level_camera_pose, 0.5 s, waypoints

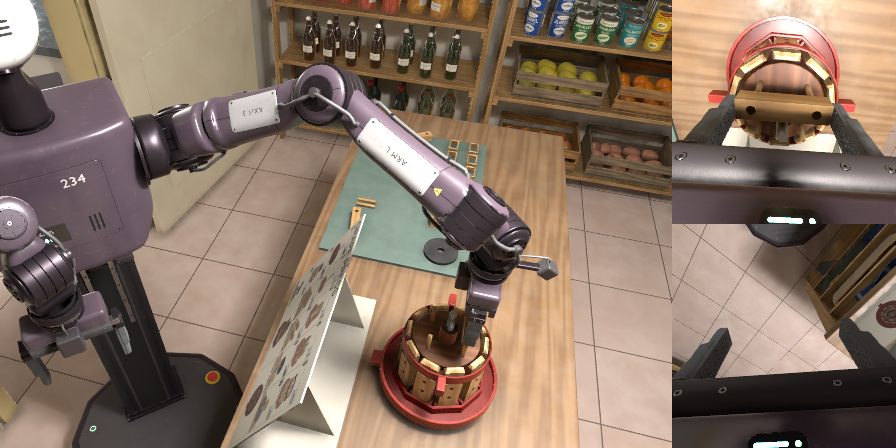R -379 759 468, 0 100 0, 88 0 47, 110. L 253 775 574, -1 100 0, -26 0 -96, 93. Base. Camera 1856, 1 70 72, 100 -2 0
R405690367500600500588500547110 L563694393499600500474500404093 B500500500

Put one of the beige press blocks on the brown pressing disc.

L563698393500600500474500403083
